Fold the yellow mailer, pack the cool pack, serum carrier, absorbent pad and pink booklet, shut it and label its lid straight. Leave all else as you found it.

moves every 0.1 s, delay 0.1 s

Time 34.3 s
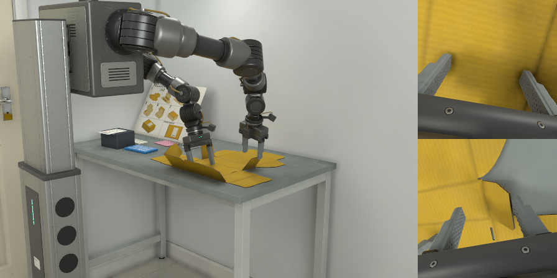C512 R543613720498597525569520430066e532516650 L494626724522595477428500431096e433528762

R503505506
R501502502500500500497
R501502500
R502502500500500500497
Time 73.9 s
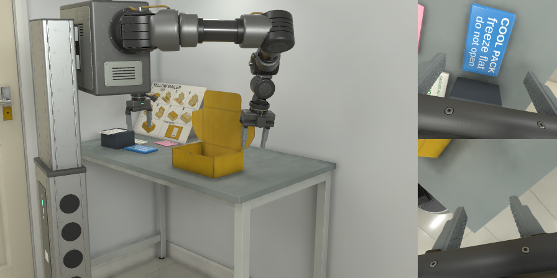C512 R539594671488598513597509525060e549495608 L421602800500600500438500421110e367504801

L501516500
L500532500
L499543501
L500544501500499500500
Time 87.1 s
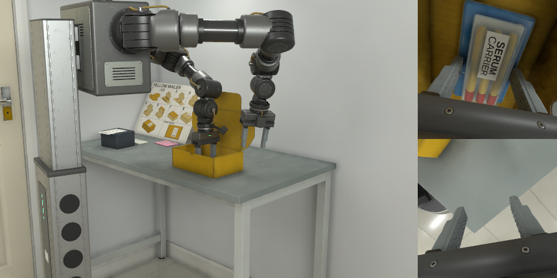C512 R539594671488598513597509525060e549495608 L497623722500600499428500430067e464520761

L500479500
L499459501
L495445506
L485449513
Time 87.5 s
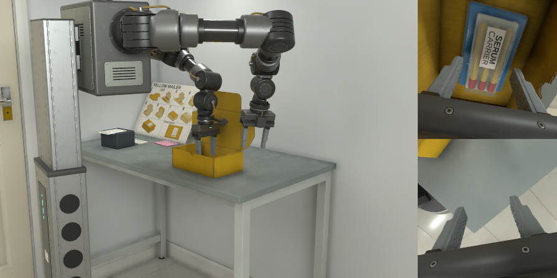C512 R539594671488598513597509525060e549495608 L497612722501600499428500430067e464515763

L470466529
L455486543500500501503
L447498552e450495549
L446500552500500500505e444495547
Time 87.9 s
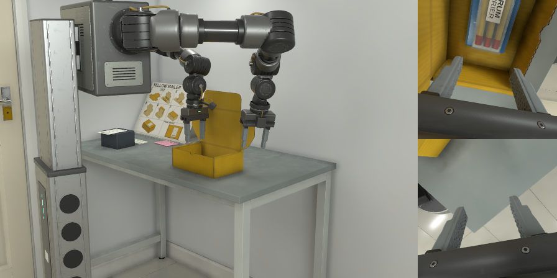C512 R539594671488598513597509525060e549495608 L484601734500600500428500430070e455506777

L447500553500500500500e440492543
L450500553
L454500557
L458500560500500500503
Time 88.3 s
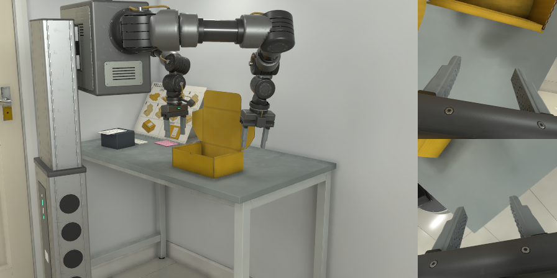C512 R539594671488598513597509525060e549495608 L463601755501600500428500430072e430503794

L461501563
L463500565e437492514
L465500564e442491509
L466499565500500500503e446492505
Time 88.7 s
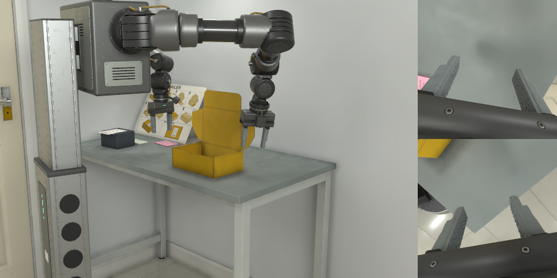C512 R539594671488598513597509525060e549495608 L447601780501600499428500430075e402501803

L465500565
L465500566
L465500566
L466499565501500500503
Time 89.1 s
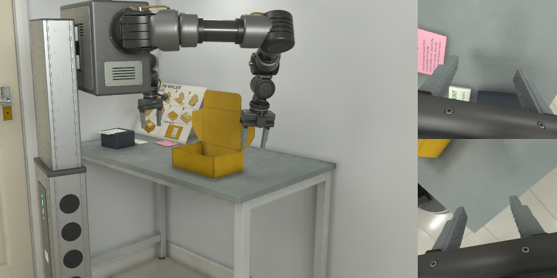C512 R539594671488598513597509525060e549495608 L432601806501600499428500430078e382499803

L466499565
L467500564e495499500
L467503564e507499502
L470509560e516507502
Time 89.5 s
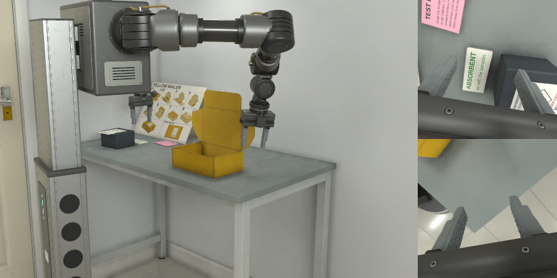C512 R539594671488598513597509525060e549495608 L418601832501600499428500430081e375499803

L479526542501500501500e523520501
L489541521e526526500
L497534505e517520499
L500515500
